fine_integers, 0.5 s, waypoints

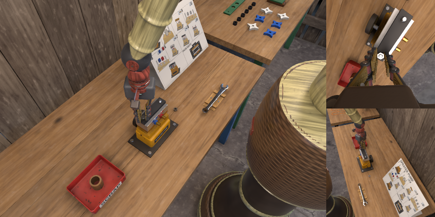R 574 41 193, 1 -1 -100, -97 -23 -1, 16. Camera 354 503 902, 18 -58 -80, -96 -29 0
57433,4065,19283,24632,-19498,146,1644

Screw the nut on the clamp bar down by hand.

57318,4115,19216,16790,-26569,132,3146
